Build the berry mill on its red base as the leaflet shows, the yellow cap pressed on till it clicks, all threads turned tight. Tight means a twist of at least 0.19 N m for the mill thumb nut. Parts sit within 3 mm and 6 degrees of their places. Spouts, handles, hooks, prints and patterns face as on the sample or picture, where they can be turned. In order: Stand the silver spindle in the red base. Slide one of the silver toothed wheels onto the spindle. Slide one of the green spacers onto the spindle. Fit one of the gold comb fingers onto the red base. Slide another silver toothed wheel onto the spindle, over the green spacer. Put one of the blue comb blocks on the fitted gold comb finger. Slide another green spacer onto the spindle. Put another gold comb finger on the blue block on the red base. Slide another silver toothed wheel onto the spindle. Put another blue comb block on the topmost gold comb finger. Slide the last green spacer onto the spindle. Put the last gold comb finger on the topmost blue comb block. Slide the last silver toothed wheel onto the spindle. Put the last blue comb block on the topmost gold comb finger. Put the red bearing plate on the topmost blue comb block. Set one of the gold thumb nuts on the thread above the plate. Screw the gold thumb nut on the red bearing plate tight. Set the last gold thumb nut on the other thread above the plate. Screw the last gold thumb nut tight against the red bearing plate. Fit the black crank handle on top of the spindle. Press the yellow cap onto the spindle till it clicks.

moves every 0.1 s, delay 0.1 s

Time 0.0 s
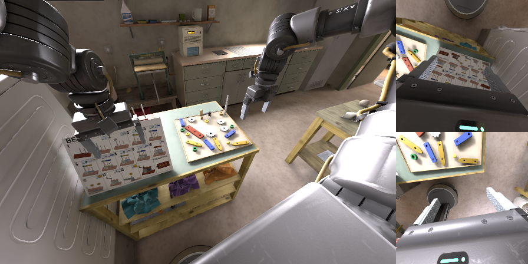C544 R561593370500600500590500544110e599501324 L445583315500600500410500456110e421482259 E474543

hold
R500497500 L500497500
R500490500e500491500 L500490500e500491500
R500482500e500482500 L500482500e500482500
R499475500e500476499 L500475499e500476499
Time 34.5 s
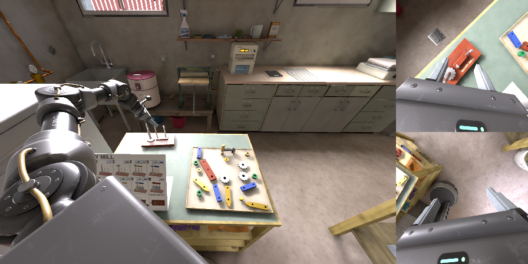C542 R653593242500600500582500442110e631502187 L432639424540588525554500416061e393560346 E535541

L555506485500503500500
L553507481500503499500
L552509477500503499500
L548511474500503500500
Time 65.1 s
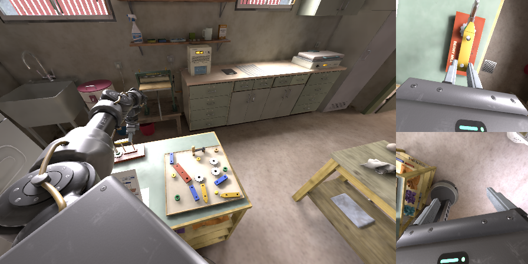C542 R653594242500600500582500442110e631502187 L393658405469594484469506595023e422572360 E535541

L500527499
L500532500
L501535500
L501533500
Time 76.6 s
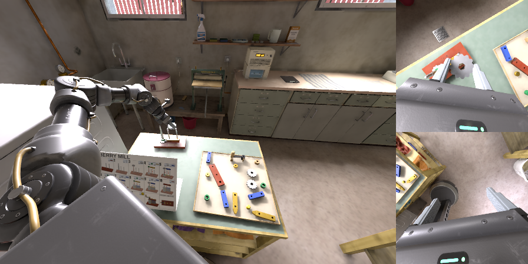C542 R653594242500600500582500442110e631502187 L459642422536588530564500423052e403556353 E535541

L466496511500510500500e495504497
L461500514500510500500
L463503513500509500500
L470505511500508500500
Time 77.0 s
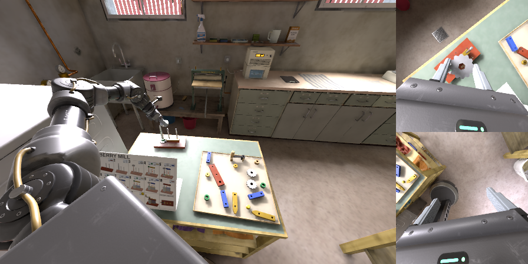C542 R653594242500600500582500442110e631502187 L445641427540588525553500415052e401557352 E535541

L479507508500506500500
L489508504
L495510501
hold
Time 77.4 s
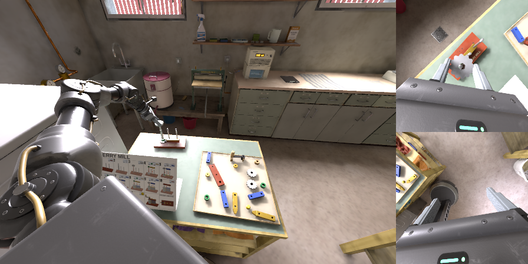C542 R653594242500600500582500442110e631502187 L437644430542588522547500412052e404559353 E535541

hold
L500500500
hold
L501501499
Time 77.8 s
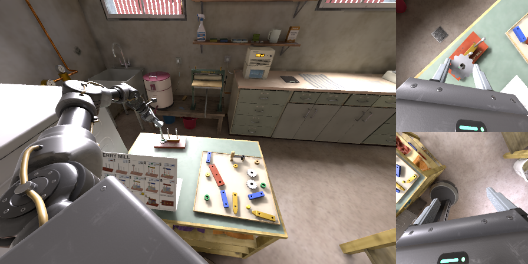C542 R653594242500600500582500442110e631502187 L437646430542588522547500412052e404560354 E535541

L501506499500501500500
L501514500
L501520500
L500523500
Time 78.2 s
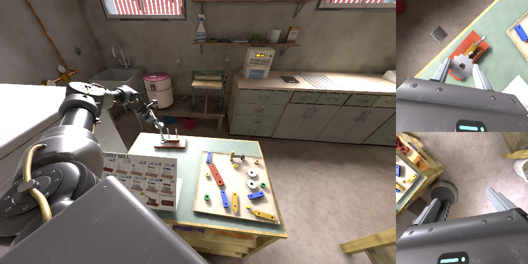C542 R653594242500600500582500442110e631502187 L437650430542588522546499411052e405561354 E535541

L500524500
L500523500
L500519500
L500513500
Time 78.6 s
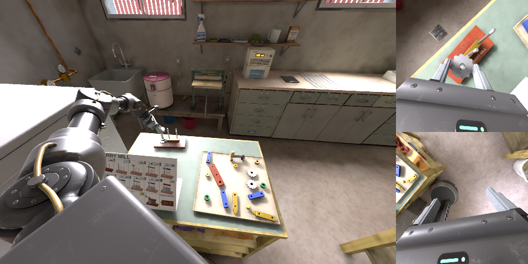C542 R653594242500600500582500442110e631502187 L437660430542588521546499411052e408568355 E535541

L500507499
hold
hold
L500499500
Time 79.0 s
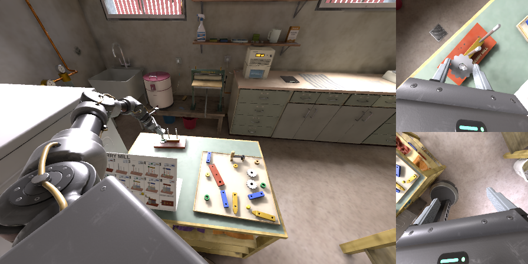C542 R653594242500600500582500442110e631502187 L438662430542588522546500411052e409570355 E535541

L500501500
L500509500
L500518500
L500527500
L500531500
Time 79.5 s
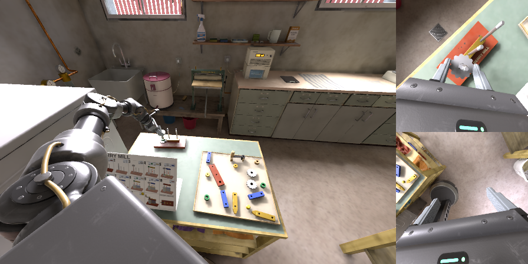C542 R653594242500600500582500442110e631502187 L437666430542588522547499411052e411573356 E535541

L500526500
L500517500501500500510
L500508500501500500509
L500502500
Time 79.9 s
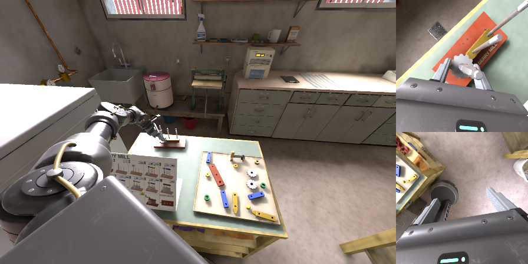C542 R653594242500600500582500442110e631502187 L438677429542588522546500411052e416582356 E535541

hold
hold
hold
L500491500
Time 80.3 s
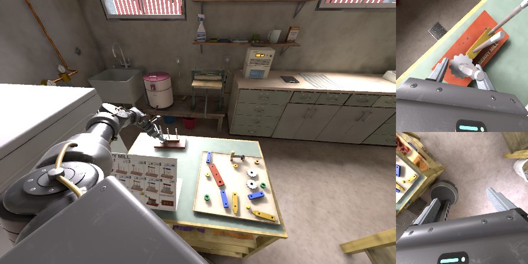C542 R653594242500600500582500442110e631502187 L438677430542588522546500411061e416583356 E535541

L500479500
L499465500
L500456499
L500450499499498500500
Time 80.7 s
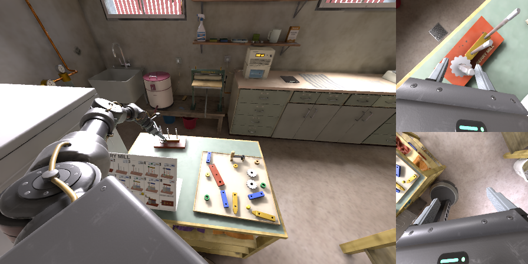C542 R653594242500600500582500442110e631502187 L438670430542588522547500411061e412576356 E535541

L501449498499496501500
L503456492499492501500
L507466485499489501474
L512481477499486501500
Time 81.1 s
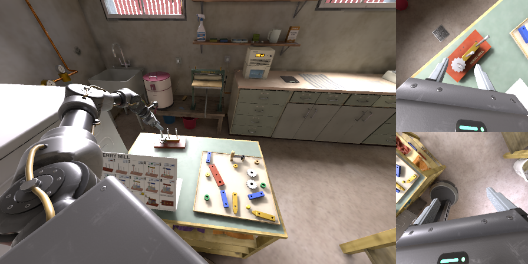C542 R653594242500600500582500442110e631502187 L438649429540588525552500415061e402562353 E535541

L515495471498485501500
L516510468498483501500
L515522470498483501500
L513532475498483501500
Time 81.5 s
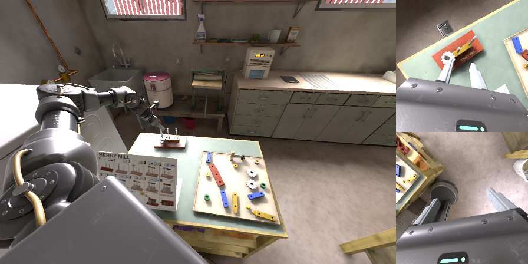C542 R653594242500600500582500442110e631502187 L444646418532590531570500428035e393559346 E535541

L510536480498483501500e508508506
L507536486499485501500e511507508
L504532491499489501500
L501526495499492501500
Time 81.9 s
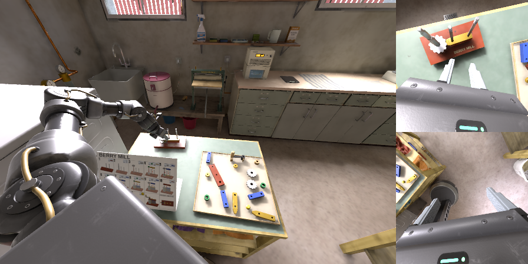C542 R653594242500600500582500442110e631502187 L448660409522591536585500447035e395563348 E535541

L500517498499495500500
L499509499
hold
hold
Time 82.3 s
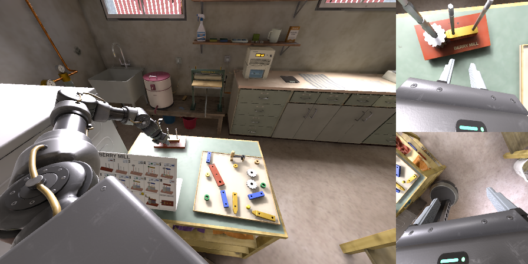C542 R653593242500600500582500442110e631502187 L448668407519591536589500454035e398566350 E535541

hold
B500500496
B500500484
B500500466
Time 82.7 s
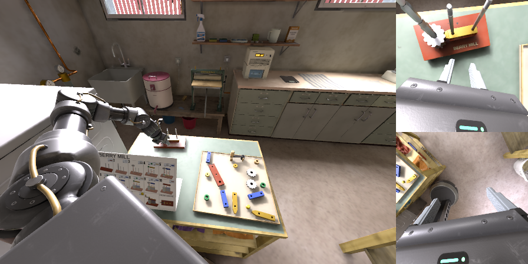C542 R653593242500600500582500442110e631502188 L448668407519591536589500454035e398566349 E535541

R501500498 L503499500 B500500449
R502501496 B500500438
B500500432
L501499500 B500500433
